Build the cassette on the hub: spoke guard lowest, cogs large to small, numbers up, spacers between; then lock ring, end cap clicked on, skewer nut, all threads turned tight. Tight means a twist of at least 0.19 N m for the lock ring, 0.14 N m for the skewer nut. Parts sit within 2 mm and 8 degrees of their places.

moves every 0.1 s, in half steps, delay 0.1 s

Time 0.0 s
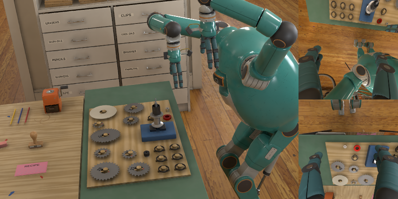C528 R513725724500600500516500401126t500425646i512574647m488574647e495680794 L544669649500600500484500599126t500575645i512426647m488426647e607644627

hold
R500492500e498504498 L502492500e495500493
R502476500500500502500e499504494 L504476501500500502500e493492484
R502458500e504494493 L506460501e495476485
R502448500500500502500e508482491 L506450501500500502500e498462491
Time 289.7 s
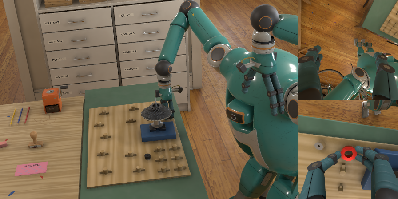C528 R502762709501600498528498404032t500475645i512525646m488524646e535656755 L568654535500600500458500591126t500575645i512426647m488426647e635630528

R497416495500452500500
R496406491500432500500
R495406487500420500500
R492408478500416500500e523506509
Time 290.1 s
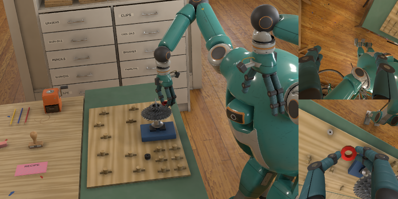C528 R502744707501600499564498423032t500475645i512525646m488524646e545650755 L568654535500600500458500591126t500575645i512426647m488426647e635630528

R488410471500416498500e502516511
R485414462500416498500e476520505
R484420452500416500500
R479426443500416500500
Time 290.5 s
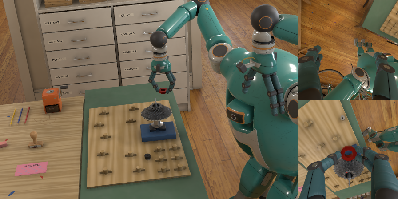C528 R499724700502600500597498476032t500475645i512525646m488524646e546653756 L568654535500600500458500591126t500575645i512426647m488426647e635630528

R475438433500416498500
R471462422500416498500
R473490417500420500500
R478524432498428500500
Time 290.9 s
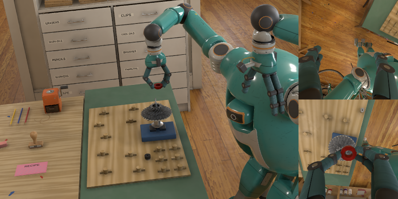C528 R494713685502600501592498540032t500475645i512525646m488524646e528659753 L568654535500600500458500591126t500575645i512426647m488426647e635630528

R485550456498438500500
R494558478500462502500
R499554494500484502500
R500538500500494500500
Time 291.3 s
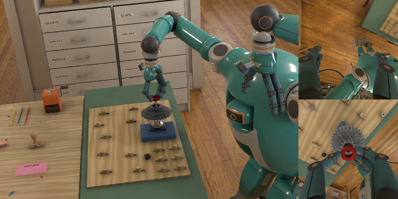C528 R491723677501600502570498571032t500475645i512525646m488524646e514665746 L568654535500600500458500591126t500575645i512426647m488426647e635630528

R500522500
hold
hold
hold
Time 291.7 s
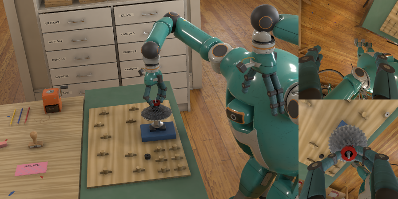C528 R491728677502600502569497572032t500475645i512525646m488524646e513666746 L568654535500600500458500591126t500575645i512426647m488426647e635630528

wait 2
R500502500
hold
R500504502
R498508502
R500508500
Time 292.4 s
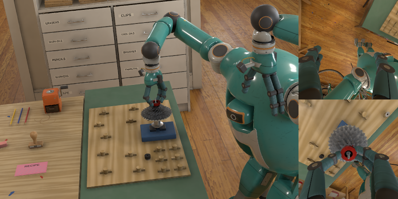C528 R491728677502600502569498572032t500475645i512525646m488524646e514666746 L568654535500600500458500591126t500575645i512426647m488426647e635630528

R500506500
hold
hold
R500502502500548500500t500513496i500490497m500491498
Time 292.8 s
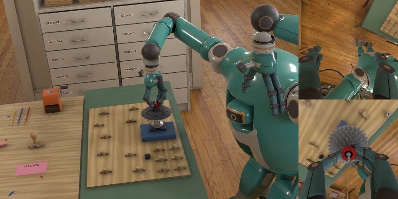C528 R491729677502600502569498572032t500475645i512524646m488524646e513666746 L568654535500600500458500591126t500575645i512426647m488426647e635630528

R500502502500596500500t500521493i500483495m500485496
R500500502500612500500t500525490i500480494m500481494
R500500502500614500500t500526489i500479493
R502500502500614500500
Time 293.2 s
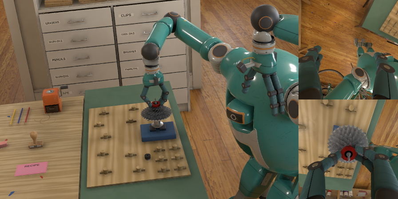C528 R491729677502600501597498523030t500476645i512524646m488523646e514666747 L568654535500600500458500591126t500575645i512426647m488426647e635630528

R502500502500614500500
R502500502500614500500
R502500502500614500500
R502498500500614500500
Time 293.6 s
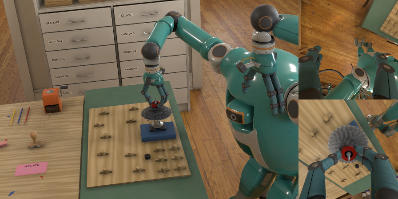C528 R491729677501600499580498440030t500476645i512524646m488523646e515665747 L568654535500600500458500591126t500575645i512426647m488426647e635630528

R502498500500614500500
R502498500500614500500
R504498501500614500500
R502498498500614498500
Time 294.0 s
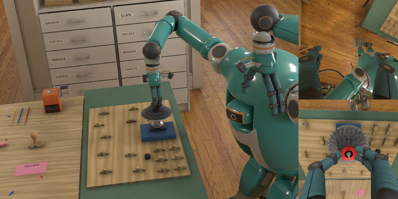C528 R491729677500600498506498400030t500476645i512524646m488523646e516665748 L568654535500600500458500591126t500575645i512426647m488426647e635630528

R502498498498614498500
R502498498500614500500
R502498498500614500500
R500498498500614500500
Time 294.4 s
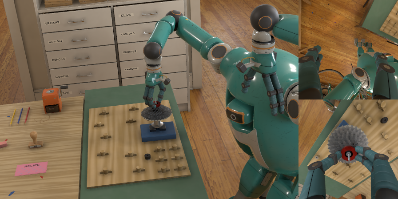C528 R491729677498600499428498431030t500476645i512524646m488523646e516665748 L568654535500600500458500591126t500575645i512426647m488426647e635630528

R501496496500614500500e495496495
R501496496500614500500
R498496498500614500500
R498496498500614500500
